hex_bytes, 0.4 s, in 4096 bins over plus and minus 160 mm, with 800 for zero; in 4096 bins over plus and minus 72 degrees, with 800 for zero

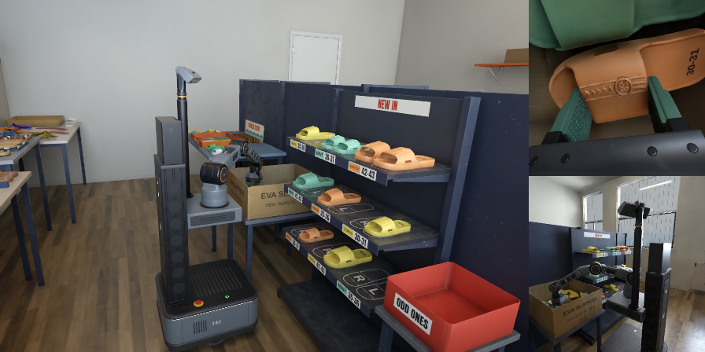R -68 732 2262, -16 98 -14, -77 -21 -60, 62. Base. Camera 1375, 1 27 96, 100 -3 0

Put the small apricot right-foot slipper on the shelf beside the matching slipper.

819821738800800800721800800800
